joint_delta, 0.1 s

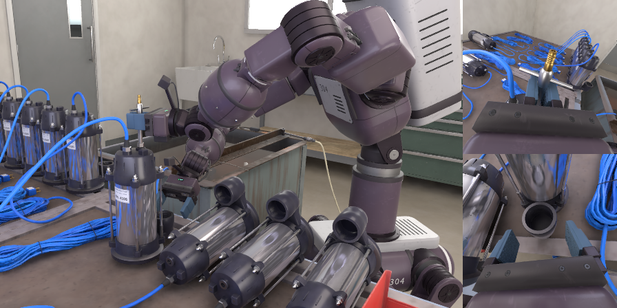R joints 76 33 -71 84 -146 24 31, 721 86 83, 47 68 -56, 82 -57 0, 84. L joints 124 66 -123 106 -32 -47 -35, 813 169 360, 92 -40 -3, -40 -92 0, 10. Torso joints 143. Camera 768 1205 573, -19 -94 -28, -98 18 3

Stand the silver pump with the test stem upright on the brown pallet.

R513472490451515481488494 L501500500500501500499491
